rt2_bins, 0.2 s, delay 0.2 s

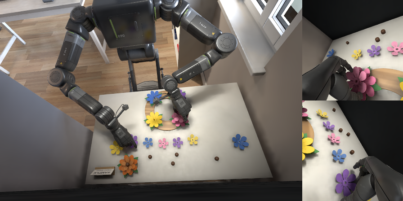R 561 -54 43, 0 0 -100, 79 62 0, 59, tips 15 -4 125, 15 98 125, 7 43 75, -9 40 66, -21 39 59. L 454 237 74, 0 0 -100, -80 -60 0, 39, tips 15 -9 125, 16 -82 126, 6 -44 69, -10 -40 61, -22 -40 55. Base. Camera 786 154 868, -49 -8 -87, 4 99 -12

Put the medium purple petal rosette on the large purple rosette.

0 128 128 124 128 127 128 129 128 131 128 128 125 128 128 128 128 128 128 127 128 128 128 128 128 123 128 127 128 192 128 128 128 128 128 128 128 128 128 128 128 128 128 128 128 128 128 128
